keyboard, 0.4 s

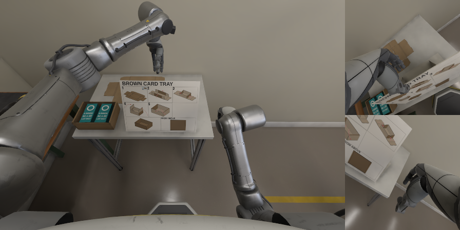R 233 572 380, 0 100 0, 0 0 100, 27, tips 15 21 123, 16 81 124, 6 47 80, -11 43 71. L -68 422 615, -1 87 -50, -1 -50 -87, 52, tips 13 -17 134, 25 -85 136, 6 -85 135, -11 -86 131. Base. Head 0 52. Camera 731, 0 79 61, 100 0 0

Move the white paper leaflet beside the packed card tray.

L> a2 f50 s26 x12 thumb 1 -3 0 index 0 5 0 middle 0 5 0 ring 0 4 0
